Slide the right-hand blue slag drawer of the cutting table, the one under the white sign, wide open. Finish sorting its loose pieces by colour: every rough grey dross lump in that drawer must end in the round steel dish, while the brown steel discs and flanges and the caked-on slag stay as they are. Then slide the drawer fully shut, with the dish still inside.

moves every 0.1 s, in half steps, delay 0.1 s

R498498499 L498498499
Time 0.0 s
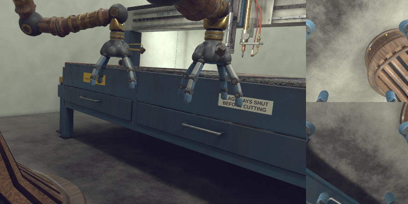C508 R547521465500600500428500569196t500390679i609500679m500609679r391500679e502458371 L460521530500600500572500431195t500610679i610500679m500390679r390500679e360463555

R498500499 L498502499
R498508499e503510504 L497510501e502510501
R497518501e503520504 L497518501e502520501
R497526501e503530504 L497528501e502530501
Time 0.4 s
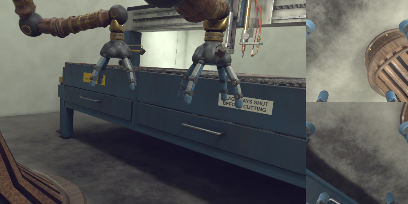C508 R547524465500600500428500569196t500390679i609500679m500609679r391500679e502460372 L460523530500600500572500431195t500610679i610500679m500390679r390500679e360466555

R497534501e503536504 L498536499e502536501
R498542499e501542503 L498544499e501542498
R498550499e498544503 L498550499e499544497
R498546499e501542503 L497546501e499542497
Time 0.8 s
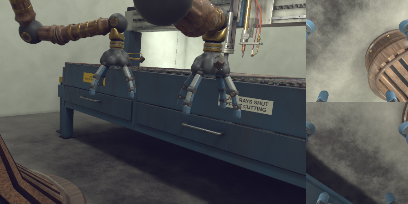C508 R547534465500600500428500569196t500390679i609500679m500609679r391500679e501469372 L460533530500600500572500431195t500610679i610500679m500390679r390500679e360474554

R497538501e503540504 L497538501e500540500
R499536502e503540504 L498536499e502540501
R500538500e503540504 L498538499e502540501
R498538499e502540501 L499540502e502540501
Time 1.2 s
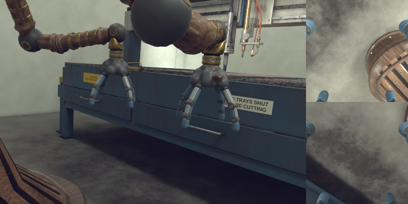C508 R547543465500600500428500569196t500390679i609500679m500609679r391500679e501478372 L460542530500600500572500431195t500610679i610500679m500390679r390500679e360484554

R498540499e501540503 L499542502e500540500
R497538501e501540503 L498540499e500540500
R497536501e503538502 L498536499e502540501
R498536499e503540502 L498538499e502540501
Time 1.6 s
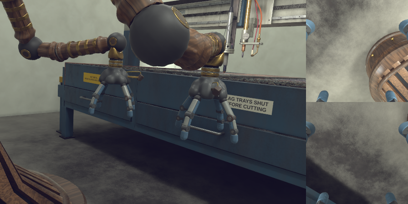C508 R547552465500600500428500569196t500390679i609500679m500609679r391500679e501487372 L460551530500600500572500431195t500610679i610500679m500390679r390500679e360492554

R500536500e501540503 L498538499e502540501
R500538500e501540503 L497538501e500540500
R498540499e501540503 L499538502e500540500
R497536501e502540501 L500538500e502540501
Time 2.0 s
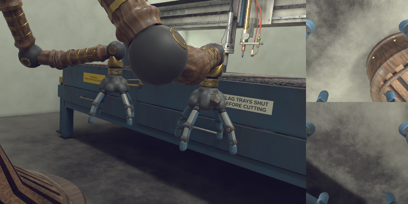C508 R547561465500600500428500569196t500390679i609500679m500609679r391500679e501496372 L460560530500600500572500431195t500610679i610500679m500390679r390500679e360501554

R497538501e501540503 L498540499e502540501
R498538499e501540503 L498538499e500540500
R498536499e502538501 L498536499e502540501
R500536500e503540502 L498538499e502540501
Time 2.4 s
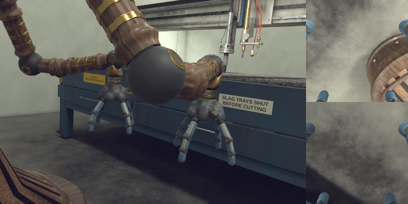C508 R547569465500600500428500569196t500390679i609500679m500609679r391500679e501505372 L460569530500600500572500431195t500610679i610500679m500390679r390500679e360510554

R500538500e503542504 L497538501e502540501
R497538501e501542503 L499540502e500540500
R497534501e502538501 L500536500e502540501
R498528499e504538500 L498528499e503538504
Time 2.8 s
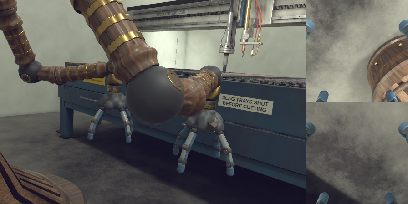C508 R547578465500600500428500569196t500390679i609500679m500609679r391500679e501514372 L460578530500600500572500431195t500610679i610500679m500390679r390500679e360519554

R498518499e504528500 L498518499e503528504
R500508500e503514502 L497510501e502514501
R500500500
L500500500
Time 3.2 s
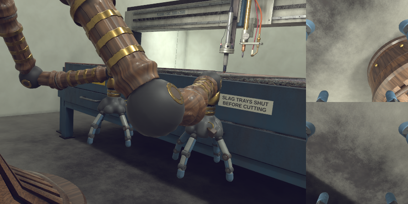C508 R547581465500600500428500569196t500390679i609500679m500609679r391500679e502518372 L460580530500600500572500431195t500610679i610500679m500390679r390500679e360523555

hold
hold
R499498497 L500500500t500499500i499500500m500501500r501500500
R506484485501504498500 L508496502502508501500t500494500i494500500m500506500r506500500
R515470474505508496500 L519492506506516501500t500488500i488500500m500512500r512500500
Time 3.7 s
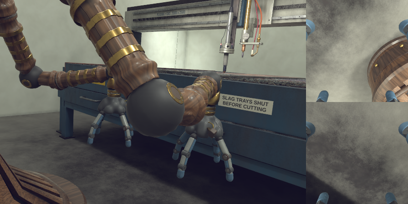C508 R547580465500600500428500570196t500390679i609500679m500609679r391500679e502517371 L461580530500600500572500430195t500609679i609500679m500391679r391500679e361523555

R522462464506510497500 L531488511510524503500t500489500i488500500m500512500r512500500
R524458461506510497500 L539484513511532504500t500491500i489500500m500511500r511500500
R523456460505510496500 L544482516511534504500t500494500i489500500m500511500r511500500e565456535
R522456462506510494500 L544482516513534505500t500495500i489500500m500511500r511500500e565454532
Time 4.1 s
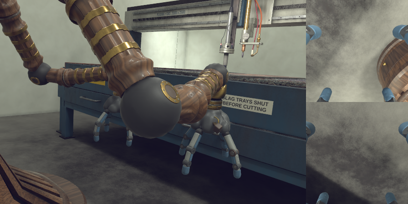C508 R552572457503600505434499575196t500390679i609500679m500609679r391500679e499516363 L468577533497600508555508417170t500596679i594500679m500406679r405500679e374515562

R524456461507510495500 L542482515513534505500t500495500i489500500m500511500r511500500e561458525
R524458458506510497500 L543484513511534504500t500493500i489500500m500511500r511500500e557460521
R523458460505510496500 L542484515512534502500t500492500i489500500m500511500r511500500e554458519
R523456460505512496500 L542482515512534502500t500491500i489500500m500511500r512500500e553458516
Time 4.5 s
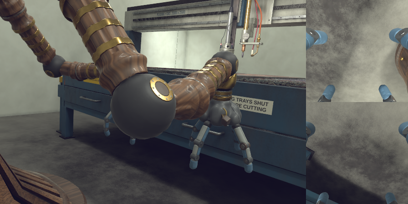C508 R557563448507599509440497580196t500390679i609500679m500609679r391500679e496514357 L478574536496598518531518407149t500588679i581500679m500419679r419500679e387506567

R523456460506512497500 L542482515511534504500t500491500i488500500m500512500r512500500e552460513
R524456461506510497500 L542482515511534504500t500491500i488500500m500512500r512500500e550460510
R524456461505510496500 L542482515511532504500t500491500i488500500m500512500r512500500e546460508
R523456460506510494500 L542482515511534504500t500491500i488500500m500512500r512500500e545460505
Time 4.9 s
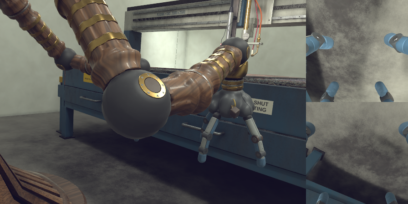C508 R563553440511599513447495584196t500390679i609500679m500609679r391500679e493512351 L488570540499596528505528404124t500577679i567500679m500433679r433500679e398496569

R523458460507510495500 L542484515513534505500t500490500i488500500m500512500r512500500e544462504
R522456462506510497500 L542482515514534503500t500488500i488500500m500512500r512500500e539462504
R519462467505508496500 L541482514512534502500t500488500i487500500m500513500r513500500e535464504
R516468472505508496500 L540482515511534504500t500488500i487500500m500513500r513500500e533464503
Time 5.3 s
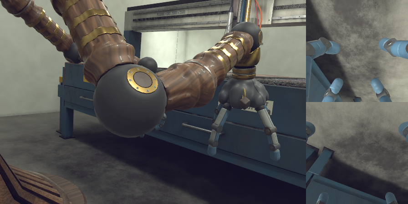C508 R568544431515597517453492588196t500390679i609500679m500609679r391500679e491511347 L498566543504593537479537410097t500564679i553500679m500447679r447500679e407488570

R509482484 L542484515511534504500t500487500i487500500m500513500r513500500e534464501
L542482515511534504500t500487500i494500500m500506500r506500500
L541482516511534504500t500487500i494500500m500506500r506500500
L541482514511534504500t500494499i498500499m500502499r502500499
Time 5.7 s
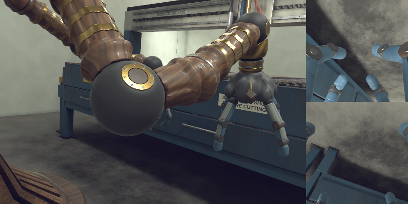C508 R570541428517597518455491589196t500390679i609500679m500609679r391500679e491510346 L508563547510589544455543422069t500548679i541500679m500459679r460500679e414480570

L540482515513534505500t500492497i485500495m500515495r514500495
R498498499 L542482515513534505500t500497500i499500500m500501500r501500500e526464499
L542482515511534504500t500496499i494500498m500506498r506500498e523464499
L541482516511534504500t500486495i483500492m500517492r517500492e518468501
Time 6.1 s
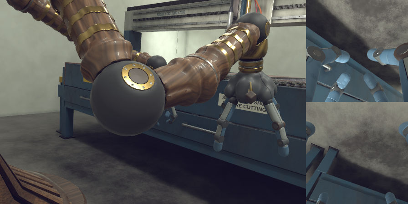C508 R570541428517597518455492589196t500390679i609500679m500609679r391500679e491510346 L518559550519585548435548441053t500540678i533500677m500467677r467500677e419472570

L540482515511534504500t500498500i504500501m500496501r496500501e516472500
L540482515511534504500t500496499i496500499m500505499r504500499e516472500
L541482516511534504500t500507504i514500506m500486506r487500506e513470501
L541482514511534504500t500504502i508500503m500492503r492500503e511472501
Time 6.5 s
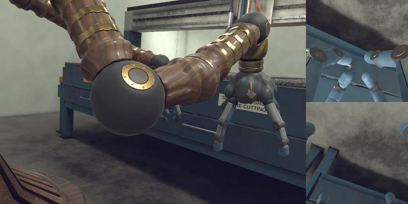C508 R570541428517597518455492589196t500390679i609500679m500609679r391500679e491510346 L528556554528582550420549465043t500534677i529500676m500471676r471500676e423466570

L541480516512534502500e514474499
L540484515511534504500e512476500
L540482515511534504500e509476500
L537482516511532504500e510480499
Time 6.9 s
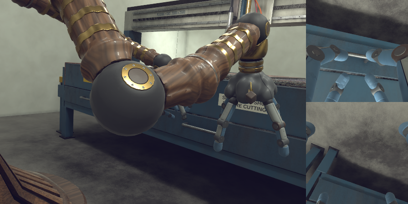C508 R570541428517597518455491589196t500390679i609500679m500609679r391500679e491510346 L538552557538579548413548492055t500538679i537500679m500463679r463500679e425459570

L530484512510524503500e508482498
L519490506506518501500e505488498
L509494505
hold
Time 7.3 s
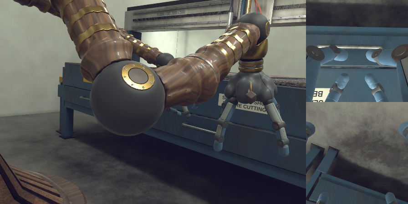C508 R570541428517597518455491589196t500390679i609500679m500609679r391500679e491510346 L544550559545576547412546510055t500538679i537500679m500463679r463500679e426456570

hold
hold
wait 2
R497496501 L497496501
R496494500
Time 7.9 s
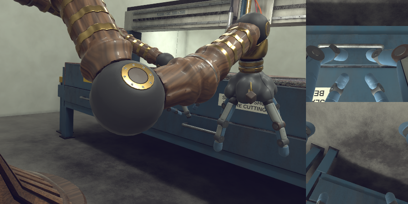C508 R570541428517597518455491589196t500390679i609500679m500609679r391500679e491510346 L544550560545576546412546510055t500538679i537500679m500463679r463500679e426456571

hold
R498498499 L498498499
hold
L499500502
L508514511
L519530520
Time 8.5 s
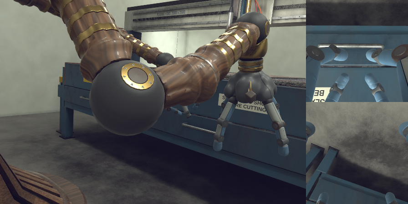C508 R570541428517597518455491589196t500390679i609500679m500609679r391500679e491510346 L544550560545576546412546510055t500538679i537500679m500463679r463500679e426457570

L529546530500502500500
L536556539e521534466
L536560541e525536459
L537556537e527538453
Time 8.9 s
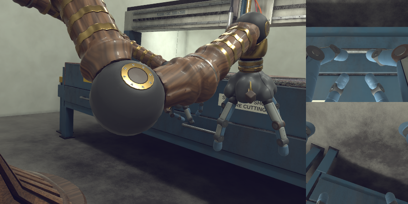C508 R570541428517597518455492589196t500390679i609500679m500609679r391500679e491510346 L552561567545577546411545510055t500538679i537500679m500463679r463500679e431464563

L529546530e525534456
L519534522
L516528521
L515526518t500498500i497500500m500503500r503500500
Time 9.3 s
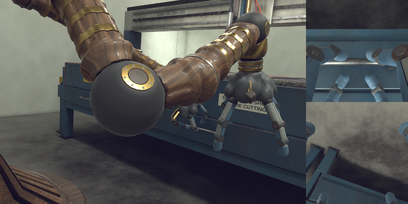C508 R570541428517597518455492589196t500390679i609500679m500609679r391500679e491510346 L558571574545577546411545510055t500538679i537500679m500463679r463500679e435470555

L512526516t500495500i495500500m500505500r505500500
L512520511i495500500m500505500
L505510507t500496500i495500500m500505500r505500500
Lt500496500i495500500m500505500r505500500
